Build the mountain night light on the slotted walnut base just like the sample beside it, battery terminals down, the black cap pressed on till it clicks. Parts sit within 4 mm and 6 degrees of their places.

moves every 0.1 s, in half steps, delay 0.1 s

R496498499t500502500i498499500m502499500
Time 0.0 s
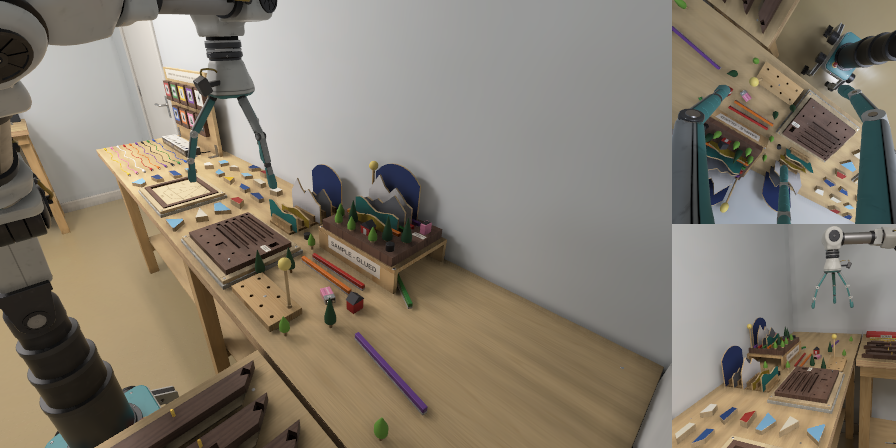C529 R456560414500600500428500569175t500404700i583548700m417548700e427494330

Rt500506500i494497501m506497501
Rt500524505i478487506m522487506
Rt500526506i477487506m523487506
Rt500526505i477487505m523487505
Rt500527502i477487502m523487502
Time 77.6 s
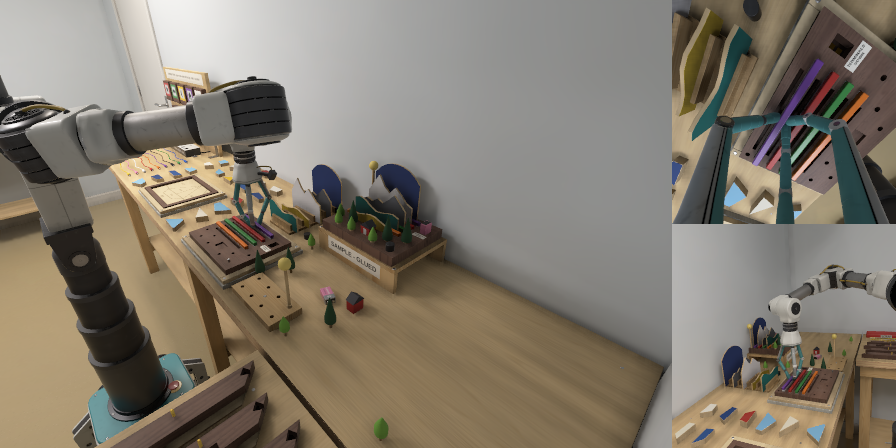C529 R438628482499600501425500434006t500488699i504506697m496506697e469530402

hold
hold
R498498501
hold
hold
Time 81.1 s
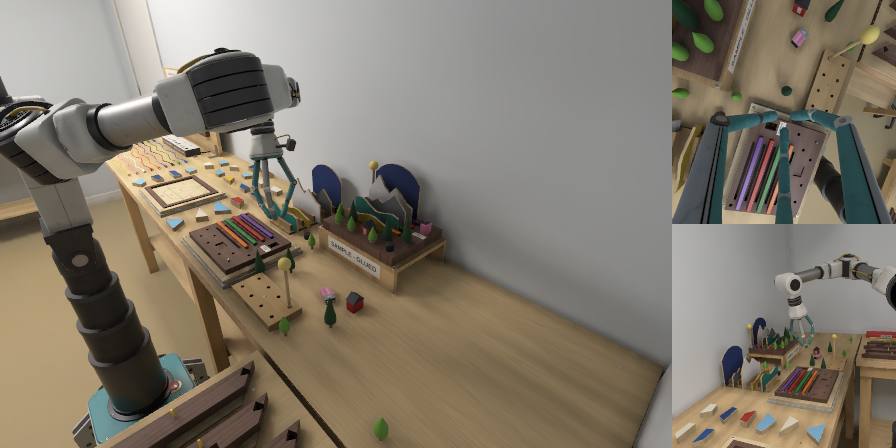C529 R464603447511595471413494450022t500482699i515509699m485509699e465518381

R577556392471516482500
R571576400473514481500
R565590408476512483500e503534482
R556592419480510483500e505534494
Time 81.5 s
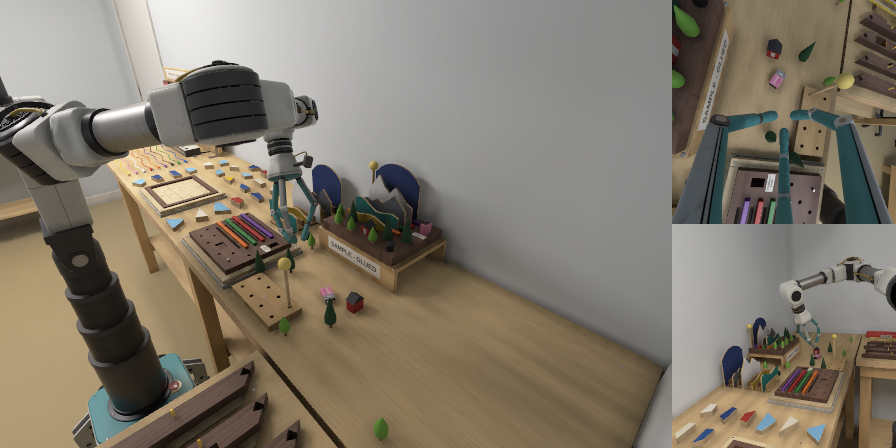C529 R478611427516588454409496460023t500482699i516509699m484509699e464523375

R550588432483508486500e506534498
R534574449488506489500e506528505
R523558466491504492500e506526505
R510536484e503516503
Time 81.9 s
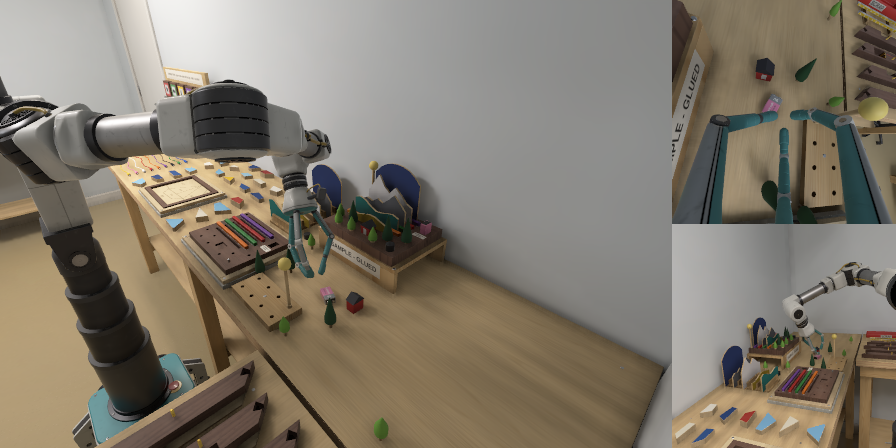C529 R488626414520581444406499465023t500482699i516509699m484509699e465528375

Re501506502
hold
hold
hold
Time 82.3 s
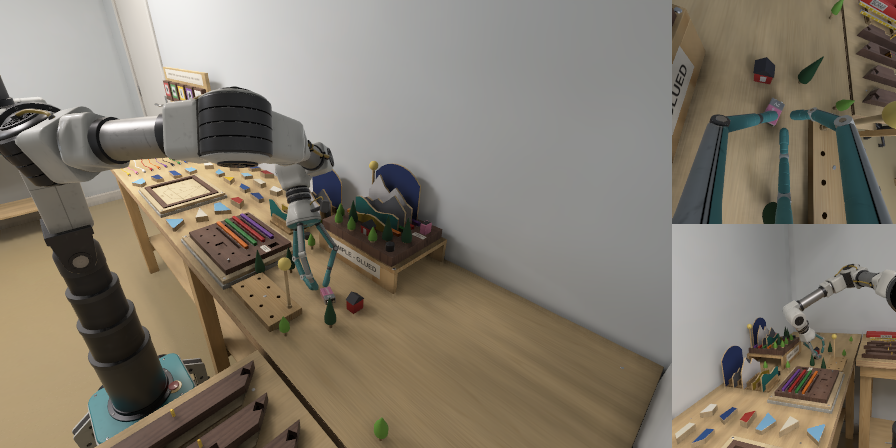C529 R490631412521579443406500466023t500482699i516509699m484509699e466530376

hold
R496498499t500488501i492496501m508495501
hold
Rt500488501m507496500
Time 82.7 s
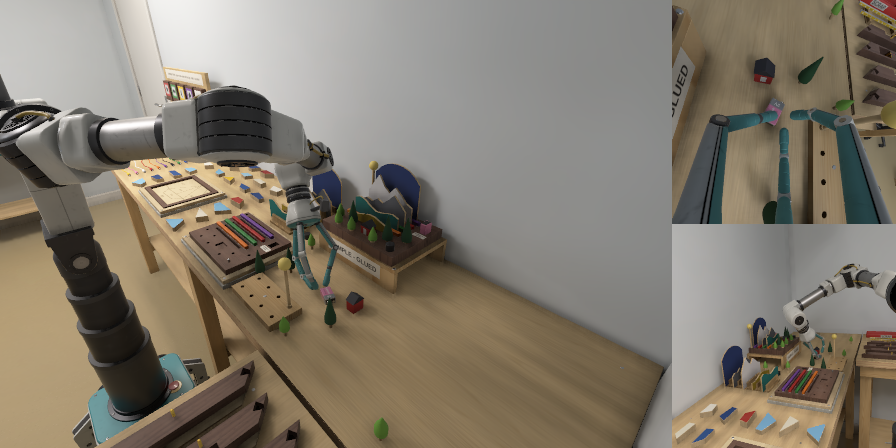C529 R490630412521579443406500466023t500479699i514508699m486508699e465530376

Rt500489500i497499499
Rt500489500
Rt500489500
Rt500493499
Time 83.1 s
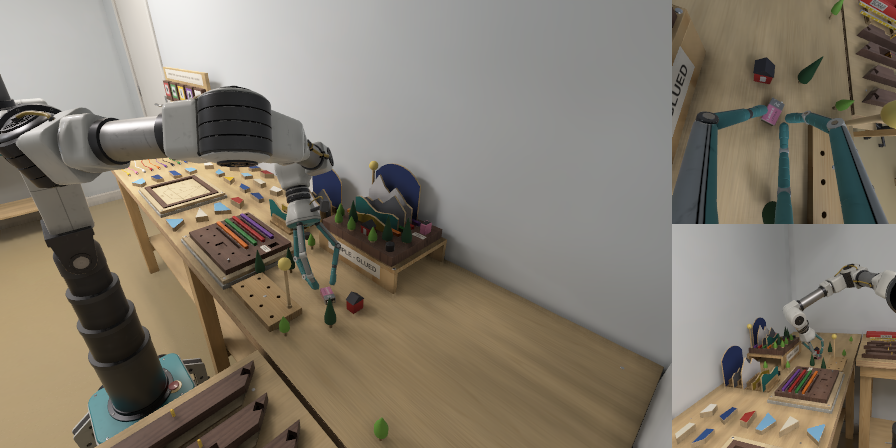C529 R490631412521579443406500466024t500462700i507505699m492504700e465530376

hold
hold
hold
R500508500
R501520502500498500500e503518501
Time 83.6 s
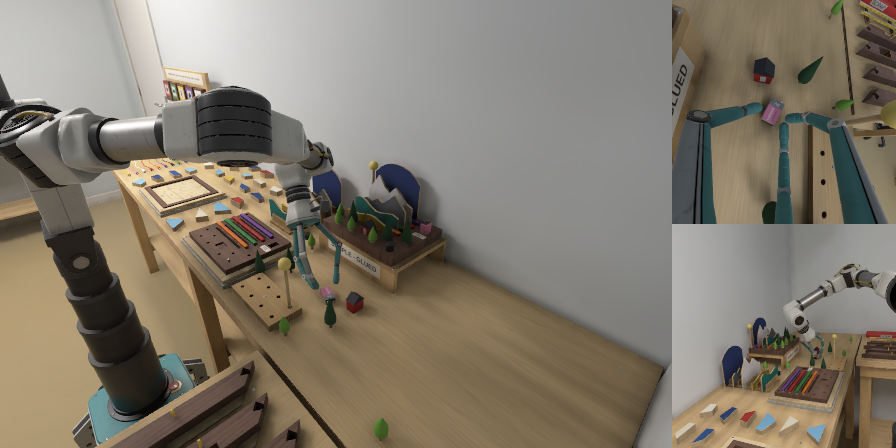C529 R489631412521579443406500466028t500455699i507505699m492504700e465530376

R501530502e504530499
R499530503e504532499
R498518501
hold
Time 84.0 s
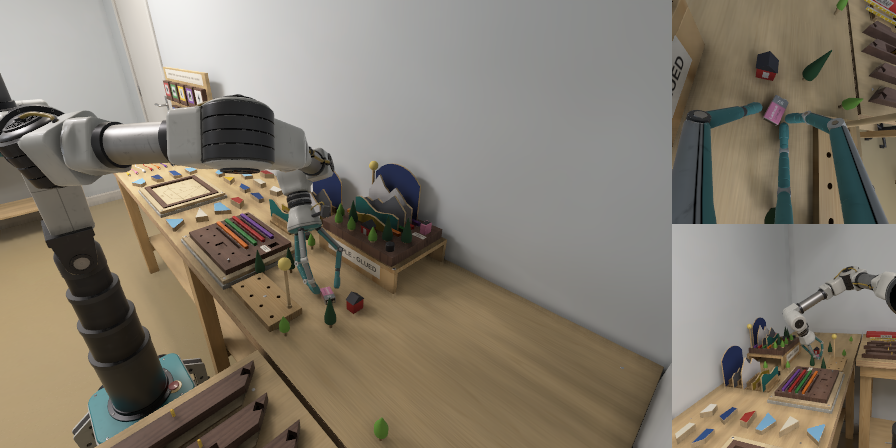C529 R490635412521579443406500465028t500455699i507505699m492504700e466533377

R498500501
hold
hold
Rt500512500i499499500m502499500
Rt500510501
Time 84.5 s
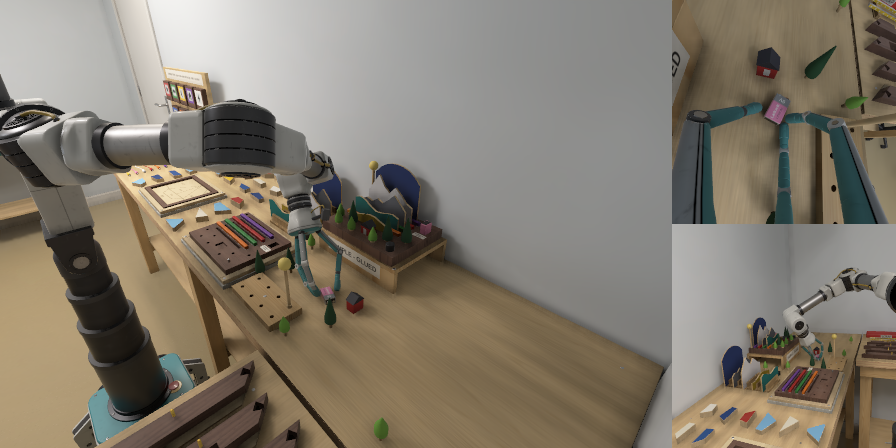C529 R490636412521579443406500465028t500455699i507505699m493504699e466534377

Rt500510501
Rt500510500i499499500
Rt500511500
Rt500512500m501498500
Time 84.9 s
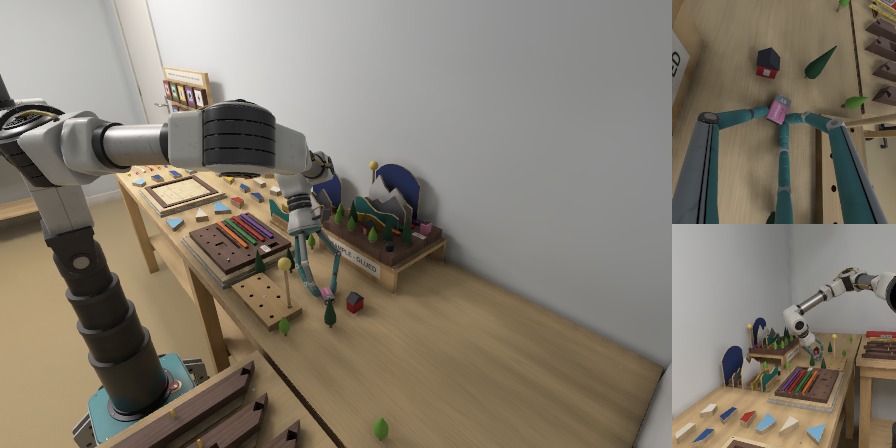C529 R490636412521579443406500465019t500468700i506504699m494504700e466534377

Rt500512499i498496500m501496499
Rt500512498i497493499m501493498
Ri496490499m502490498
Ri496488497m502487497
Ri496486496m502485496
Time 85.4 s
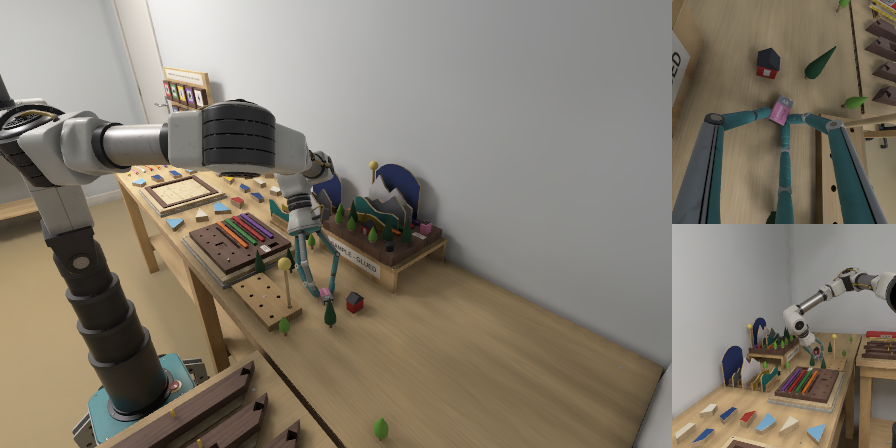C529 R490636412521579443406500465017t500471701i506506701m494506700e466534377

hold
hold
hold
R496476501503500501500
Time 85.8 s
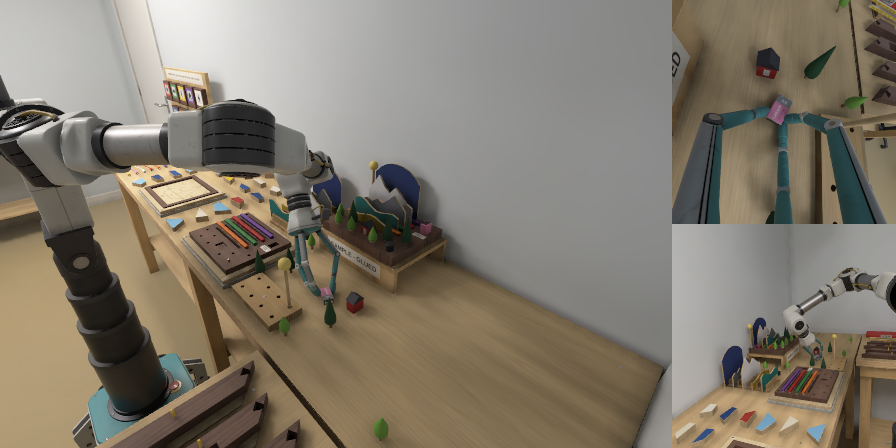C529 R490636412521579443406500465017t500468702i505502700m493502699e466534377

R493450504505498503500
R484416516516498512500
R471392528531496524500
R459376542547494536500
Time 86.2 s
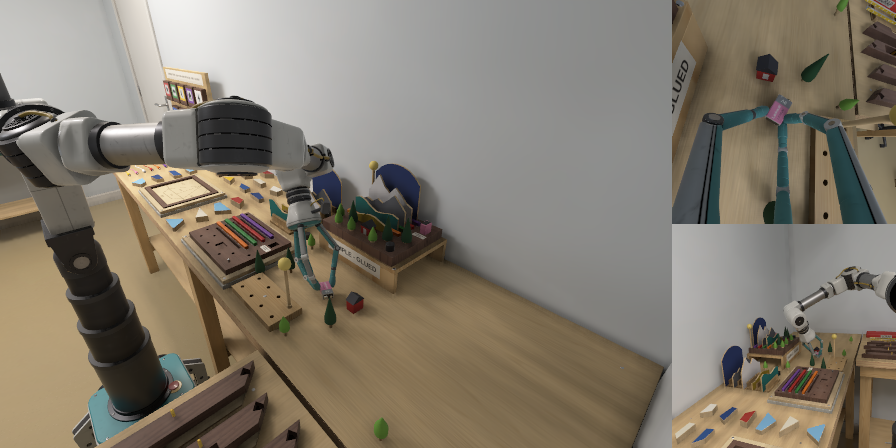C529 R489630413520581446407499464017t500468702i505502699m493501699e465532373

R449372550560490544500
R439388561573486551500
R432414570582484554500
R429450573589482556500
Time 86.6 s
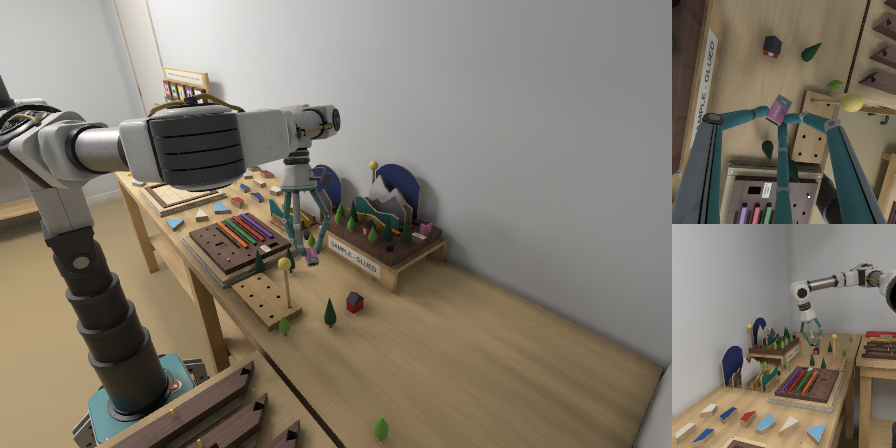C529 R480611423501597475410490458017t500468702i505502699m493501699e458531356

R427480575593482555500
R426502578596484554500
R426518578597486549500
R434544571587490544500
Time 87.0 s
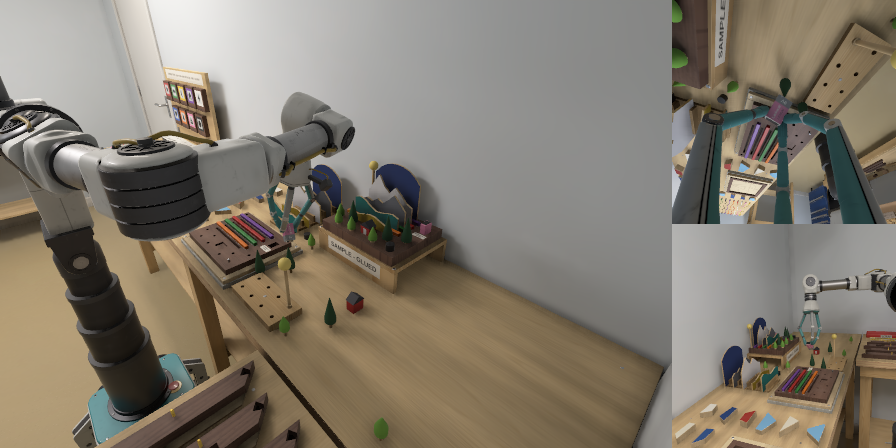C529 R466605439469592524420488442017t500468702i505502699m493501699e450540342

R447566557573494534500
R466578538548498520500
R481574519526502511500
R490550507
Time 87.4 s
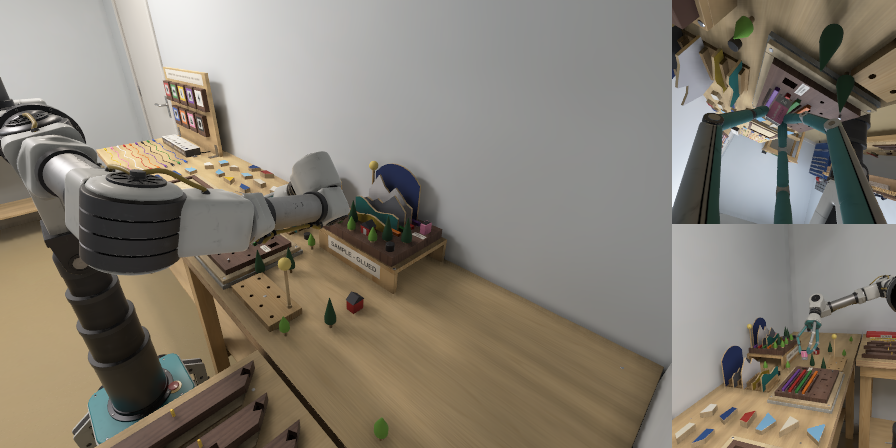C529 R456612452449564557425499434017t500468702i505502699m493501699e445546336

hold
hold
hold
R496500499
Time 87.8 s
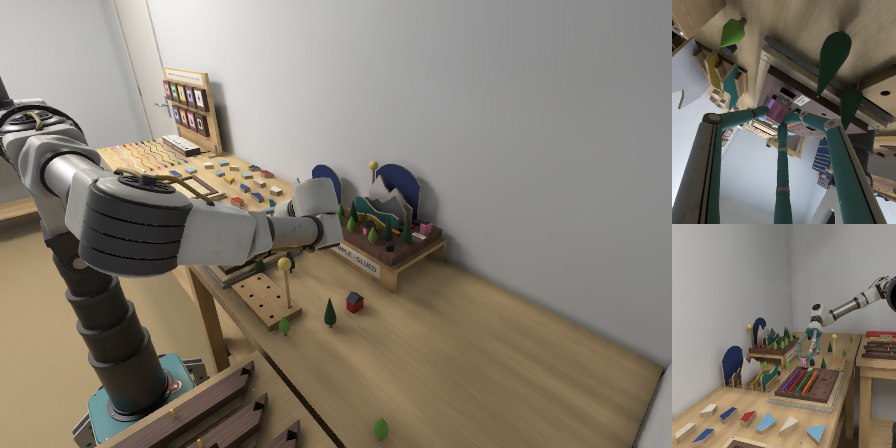C529 R455618453449561560424500435017t500468702i505502699m493501699e446547337

hold
hold
R496498499
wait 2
R495496504494500494500
R490496507482500483500
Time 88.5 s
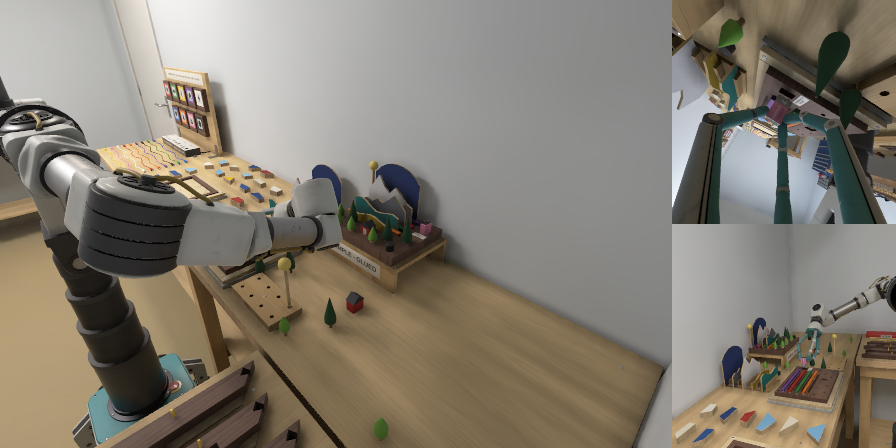C529 R454618453449561560424500435017t500468702i505502699m493501699e445547337

R485494513471500474500
R488498514473500473500
R492504509482500483500
R495508504
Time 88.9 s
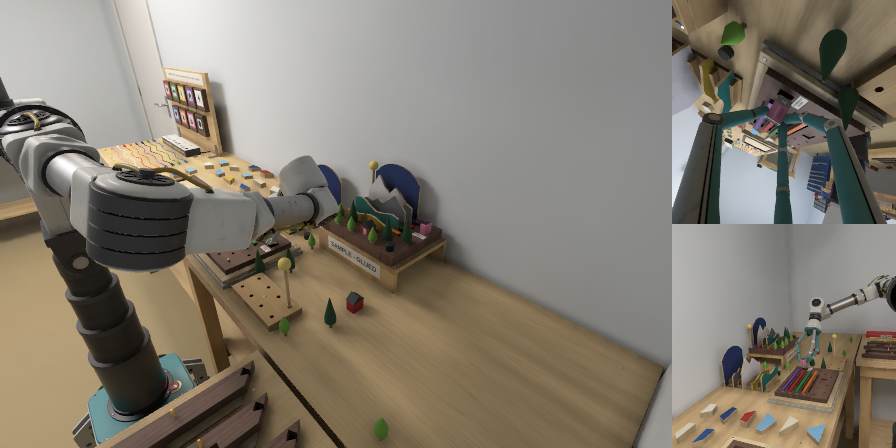C529 R454619454458575551424501435017t500468702i505502699m493501699e446546338

R495508497
R493508498503500503500
R496506499508500506500
R499506498514500512500
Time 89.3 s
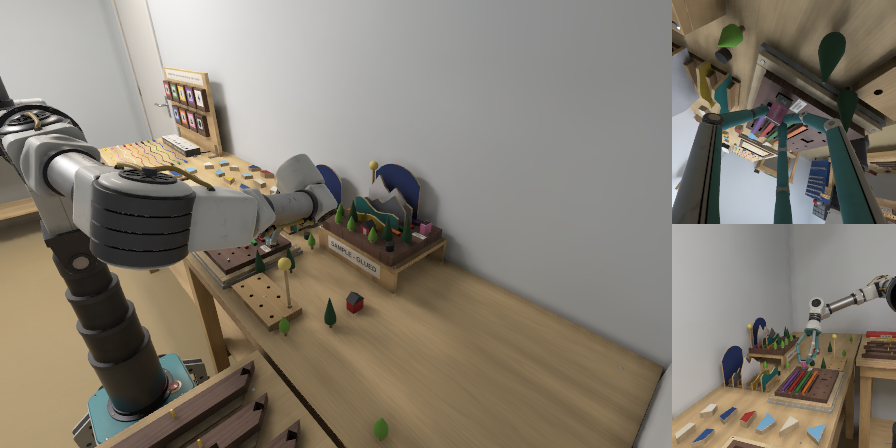C529 R453621454458576550424501435017t500467702i504501699m493501699e447545338

R503508495517500515500
R503508491520500517500
R505510490519500515500
R503510491514500512500
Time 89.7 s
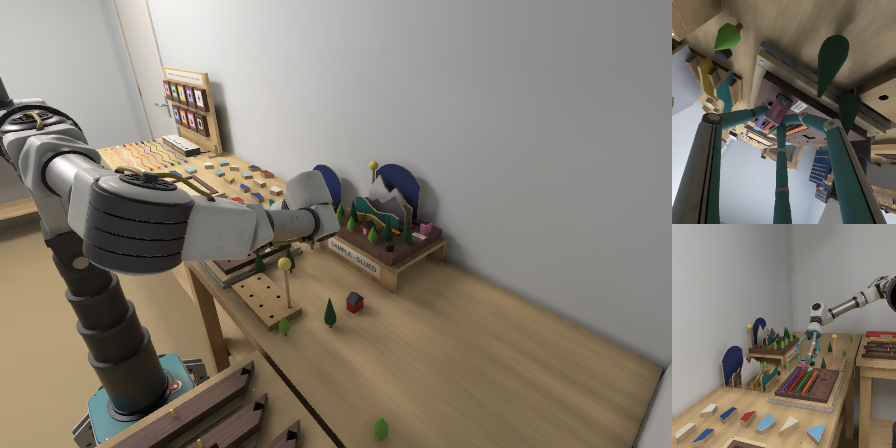C529 R454621453452567557424501435017t500467702i503501699m492500699e446546337

R500512494
R497514499
R496496501500500500500i505503502m505505501
Ri509506503m508510501
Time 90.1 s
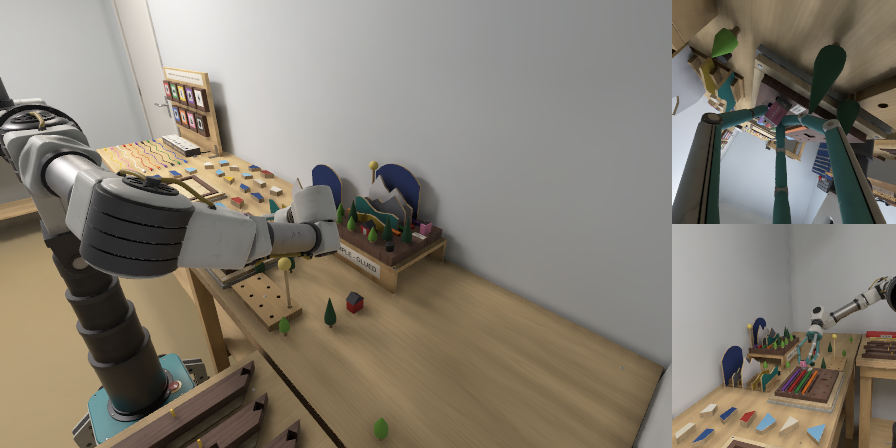C529 R455623453450562561424501435017t500466702i501501698m491499699e446547337

Ri513507504m510509500
Ri512501502m510504498
Ri506493500m506495497
Ri499487497m500486496
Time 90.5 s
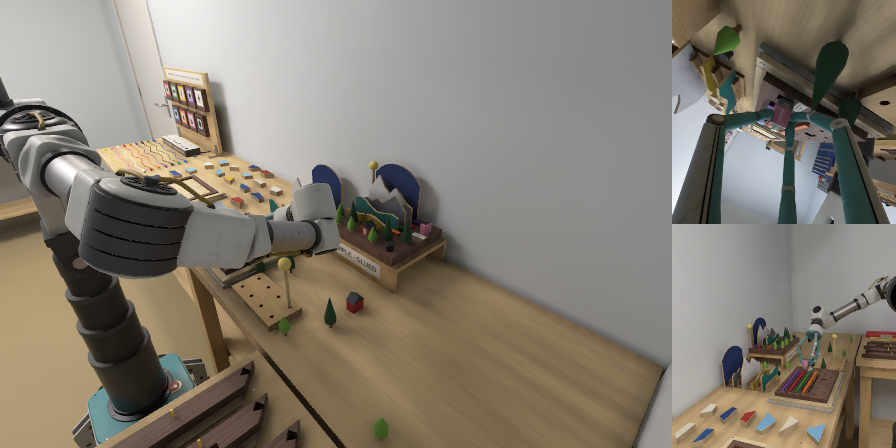C529 R455621453450562561424502435023t500476700i514511702m500512700e446547337

R495500497
R495494497i497490498m492492501
R496484499t500512497i499495499m488493502
R496482501i500496499m486494503
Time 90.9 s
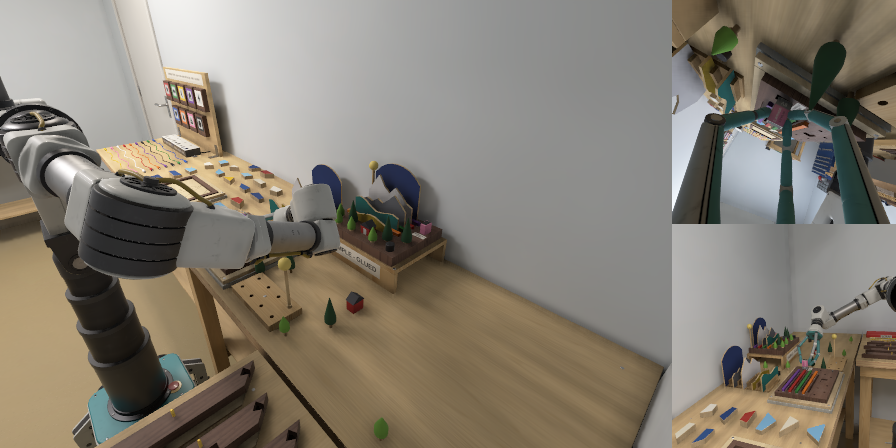C529 R454622452450562560424501435020t500472701i514506701m498506699e446547337

R496486501i500495499m488493502
Rt500511498m493489501
Rt500507499i498494499m506486498
hold
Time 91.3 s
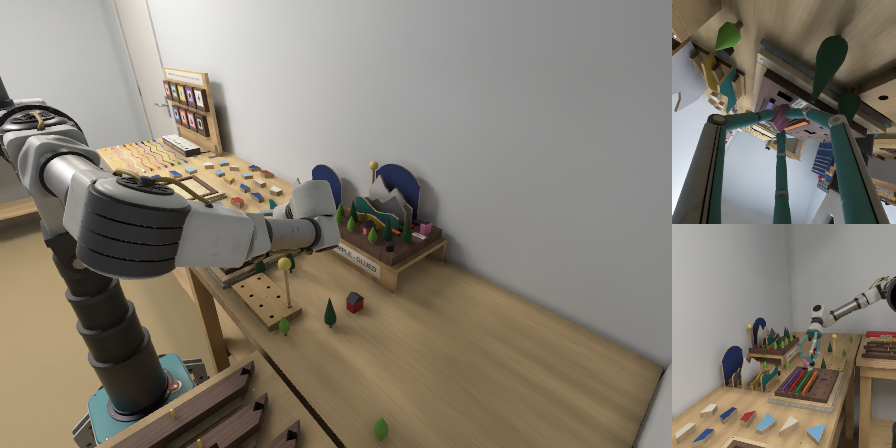C529 R454620453450562560424501435026t500478700i514501700m478505704e445547336

hold
hold
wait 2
R501488502503490495500
R505480503505482490500
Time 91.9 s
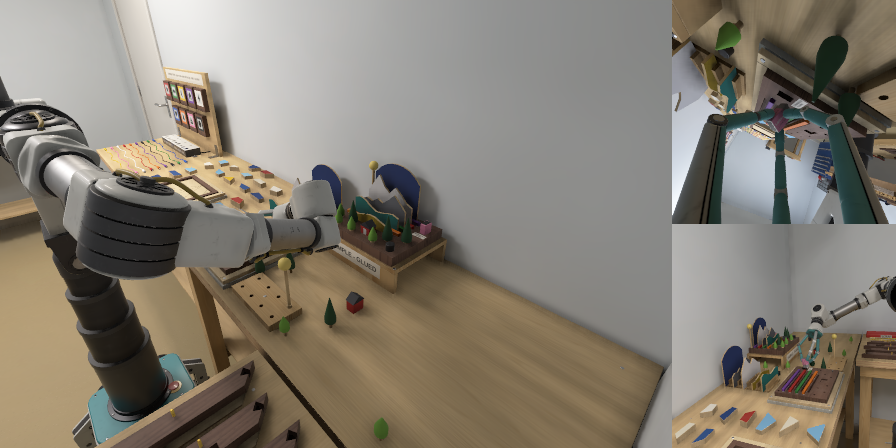C529 R454620453450562560424501435025t500477701i512498700m479504704e445547336

R508474504508474485500
R509476503508472485500
R507480502508470485500
R507486502508470485500
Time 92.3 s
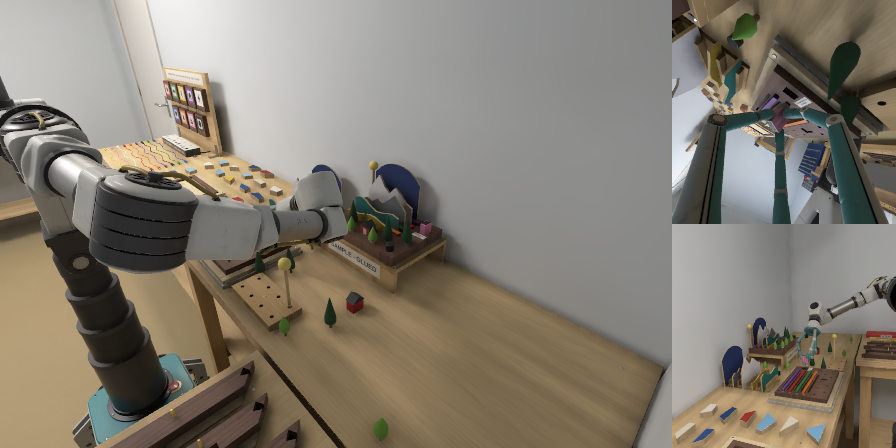C529 R456617453447563556433509427025t500477701i512498700m479504704e447547339

R508492504510472484500
R508498504510472484500
R508504504510472484500
R508510504507470483500
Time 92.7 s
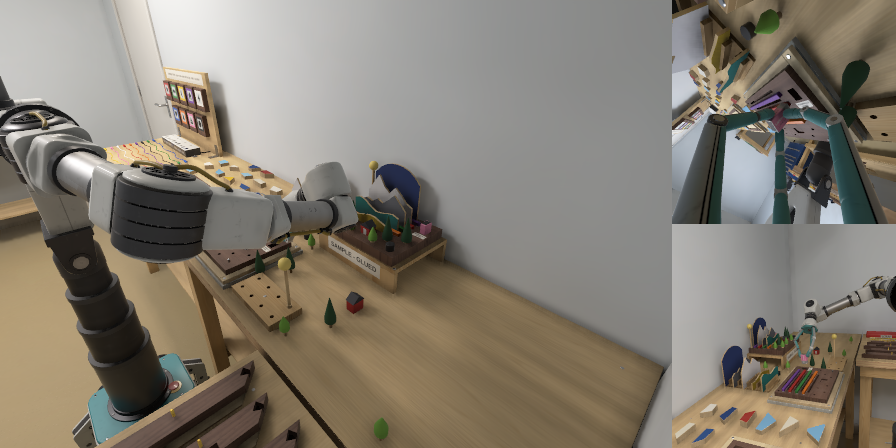C529 R457616453443565551447518417025t500477701i512498700m479504704e451546343

R508516504507472483500
R506518505507472483500
R503514501
R498506501503490495500
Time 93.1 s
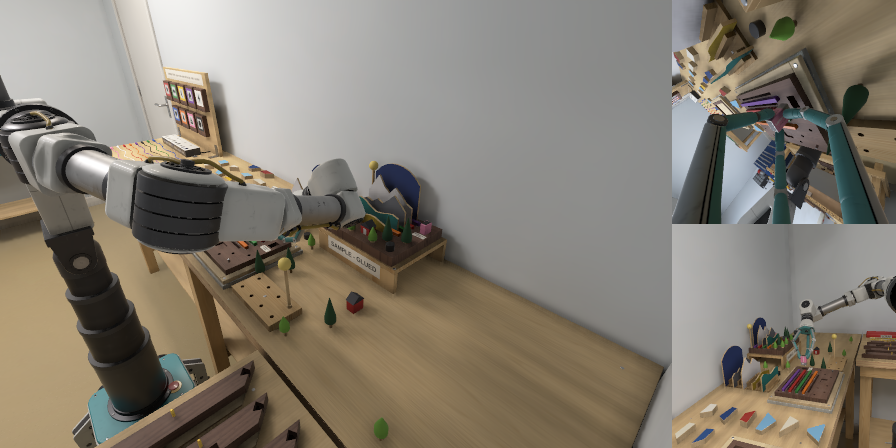C529 R459618453442568544464527411025t500477701i512498700m479504704e454546348

hold
hold
R498498501
hold
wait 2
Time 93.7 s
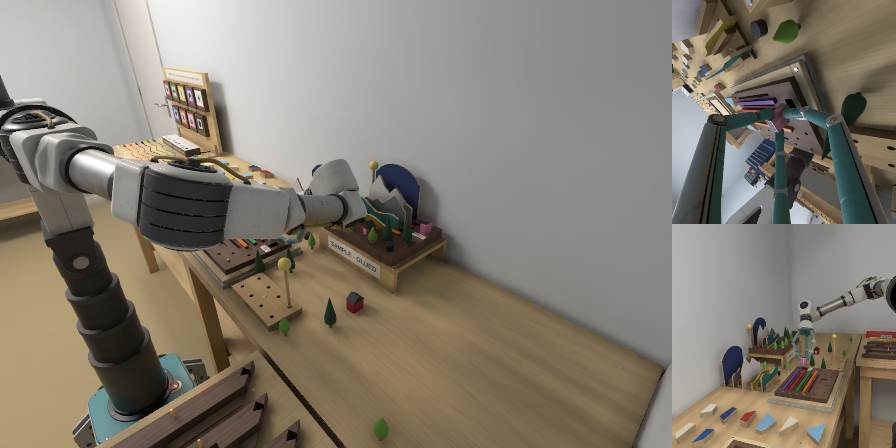C529 R459620453441569542469529409025t500477701i512498700m479504704e455547349

hold
R493496504493500492500
R488496508481500479500
R485494513471500469500
R487500511476500476500
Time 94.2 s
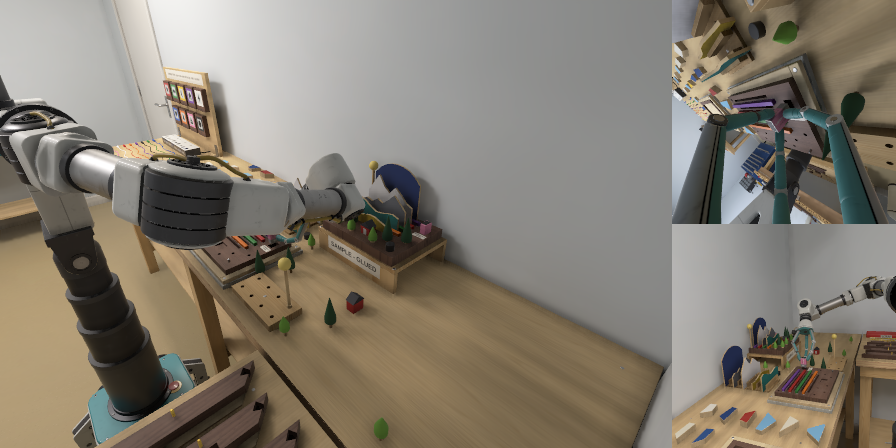C529 R459620453446575538470525408025t500477701i512498700m479504704e455546349

R492504507487500485500
R496508499e503494503
R495508497500500500500
R496506499506500505500
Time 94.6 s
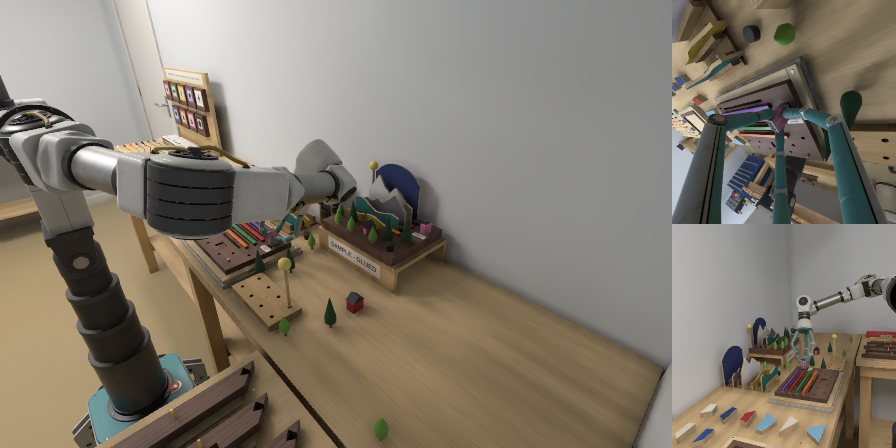C529 R458622454453582532472520406025t500477701i512498699m479504704e456544351

R496508501511500509500
R501508497517502514500
R504510492520502517500
R507512489520500517500
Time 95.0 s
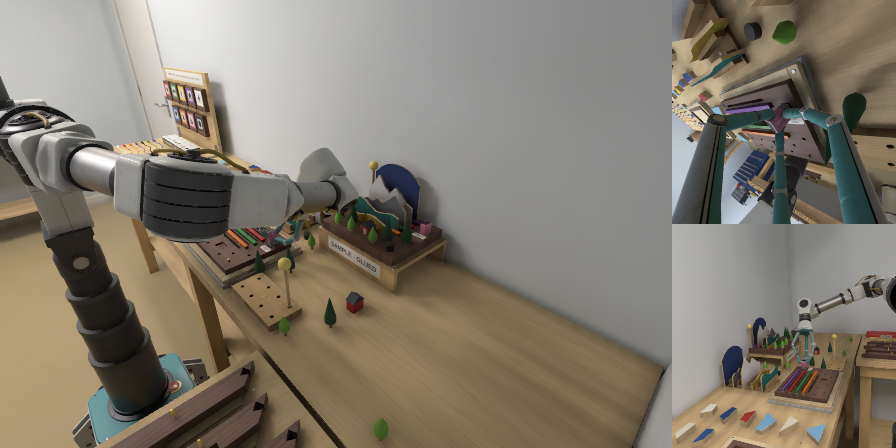C529 R458623454448577537471524408025t500477701i512498699m479504704e456544350

R497496503494500495500
R492492507
R491490511488500489500
hold
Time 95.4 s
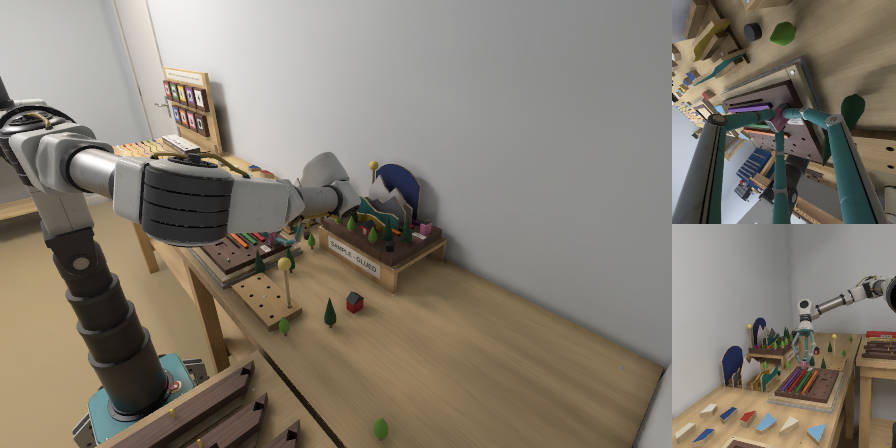C529 R458623454448577537471524408025t500476701i512498699m479504704e455545350

hold
hold
R496488499
R496480499
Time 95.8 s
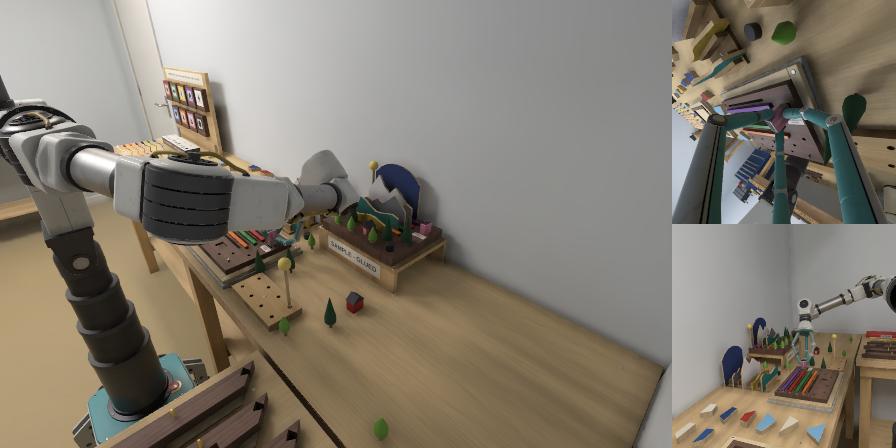C529 R458622454448577537471524408025t500476701i512498699m479504704e455545350

hold
hold
hold
hold
hold
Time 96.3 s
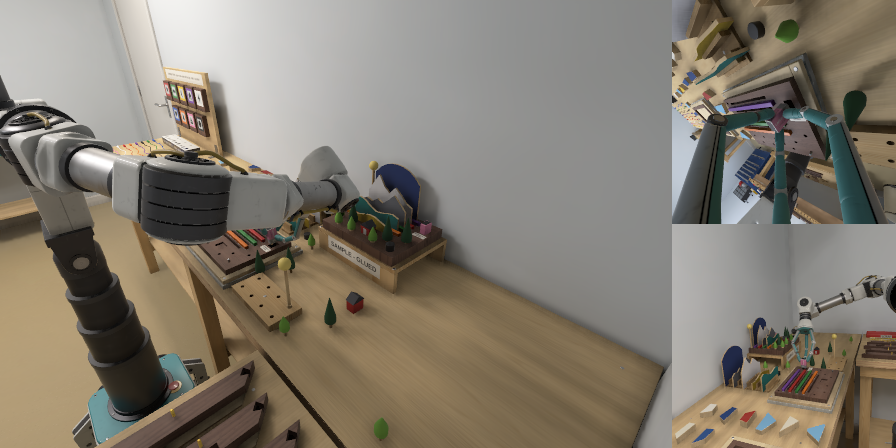C529 R458620454448577537471524408025t500476701i512498699m479504704e455545349

R496496501
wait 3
R498496501491500497500
R501498502483498493500
hold
hold
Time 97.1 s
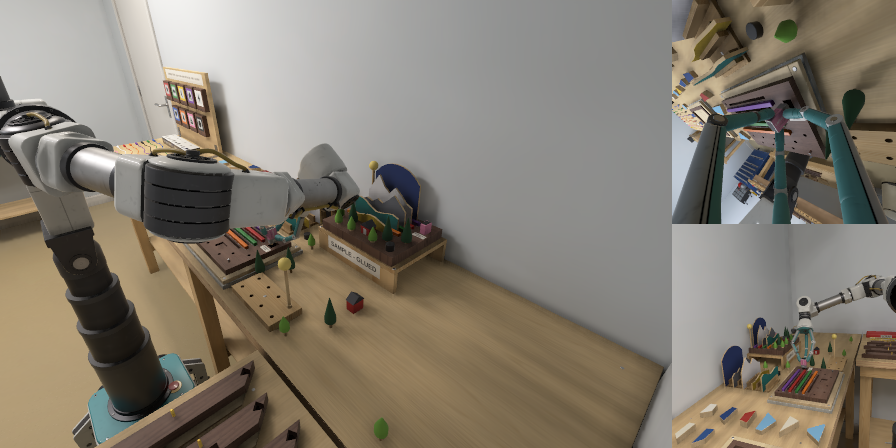C529 R458620454449579533471521407025t500476701i512498699m479504704e456544351

hold
hold
hold
hold
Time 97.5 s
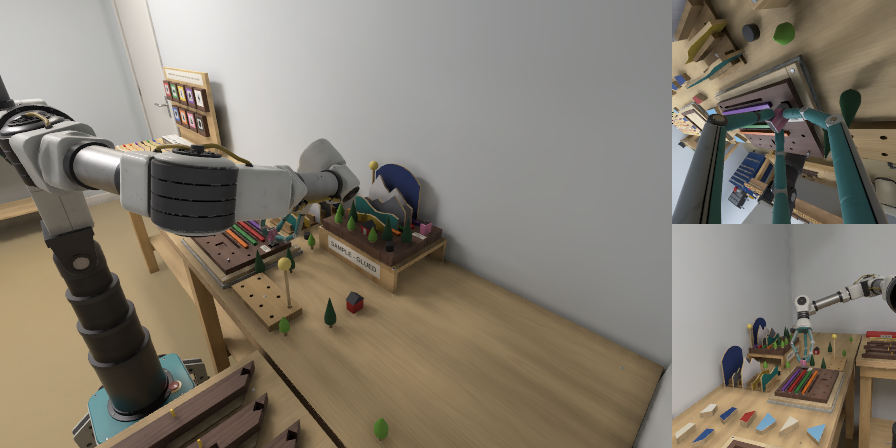C529 R458621454451581530472518406025t500476701i512498699m479504704e457544352

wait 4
R496500499499502498500
R496504499499504498500
R493506498
R494508500503502501500
R494508502506500506500
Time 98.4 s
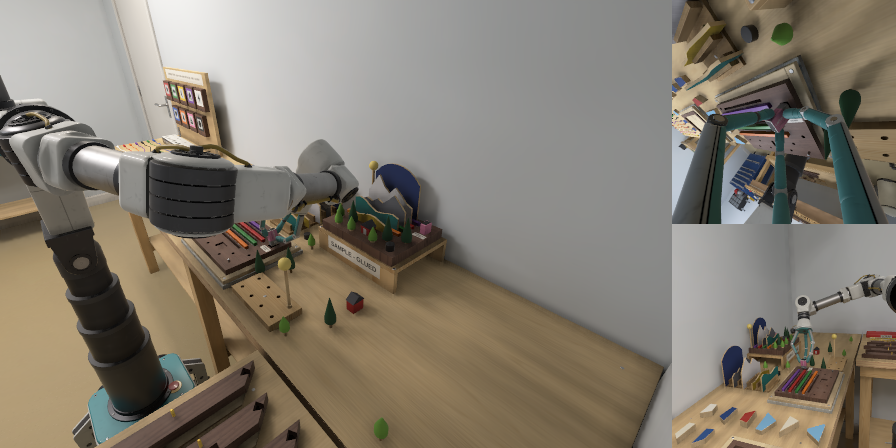C529 R458621454451582531471518406025t500476701i512498699m479504704e456544352

R500508500514500510500
R503508495517500515500
R505510490520500517500
R507510489520500517500
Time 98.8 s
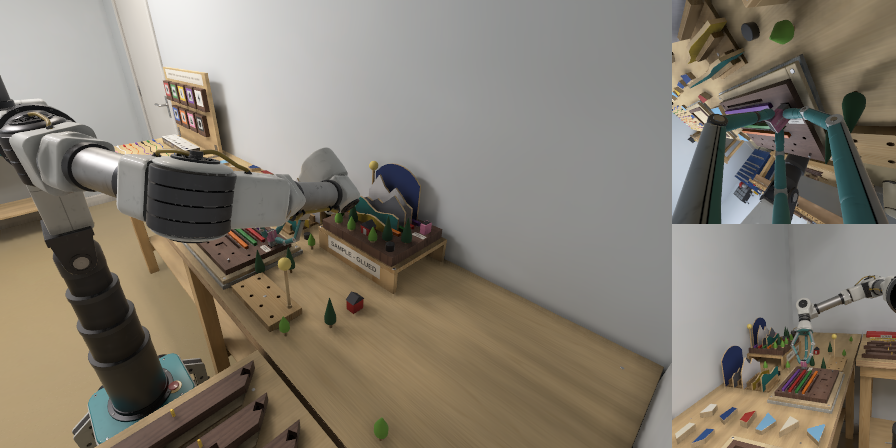C529 R458623454447577536470522407025t500477701i512498699m479504704e456545351

R506512492514500512500
R503512495
R496496501499500498500
R496494501499500498500
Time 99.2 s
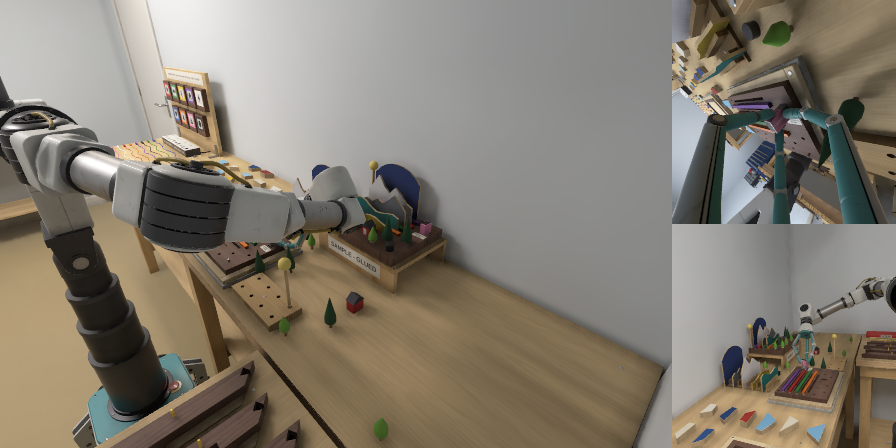C529 R459623453441569543468528410026t500476701i512498699m478503704e455547349

hold
hold
hold
hold
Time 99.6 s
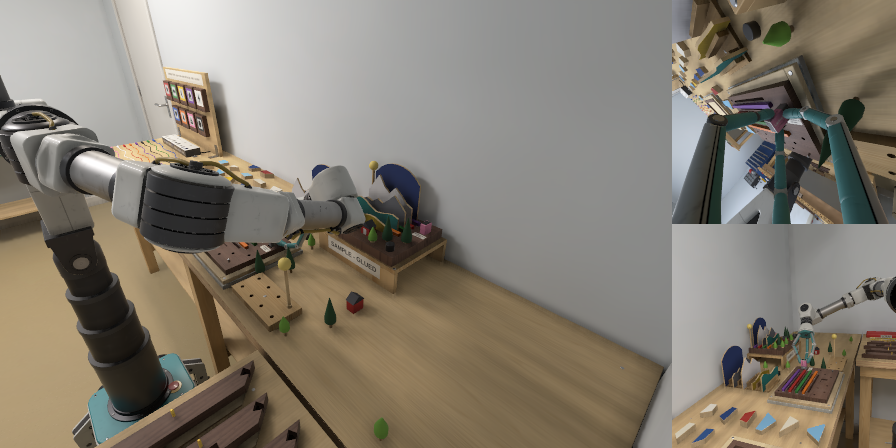C529 R459623453442569542468528410025t500476701i512498699m479503704e455547349

R497488499501500502500
R497480499
R497480499
hold
hold
